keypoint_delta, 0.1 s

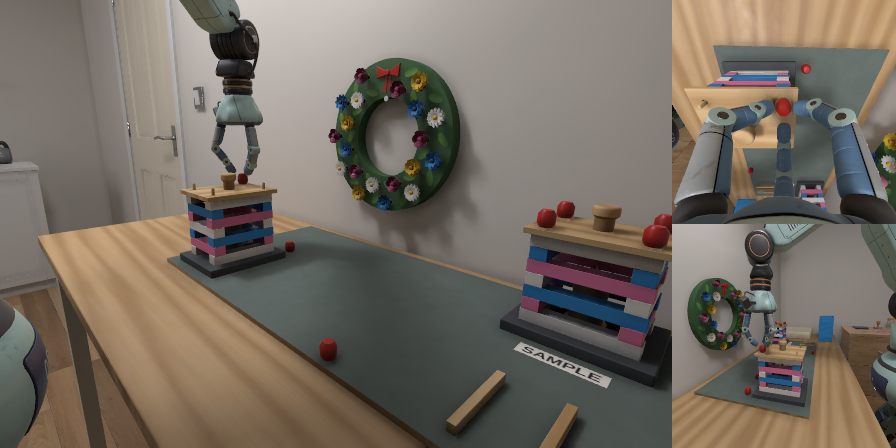R -202 88 809, 1 100 1, 97 -1 25, 26, tips 0 -22 146, 18 10 147, -18 10 146. Base. Camera 283, 0 25 97, 100 -1 0

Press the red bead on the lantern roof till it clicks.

R500509500496500499504500501t500500500i501500500m499500500 B500500500
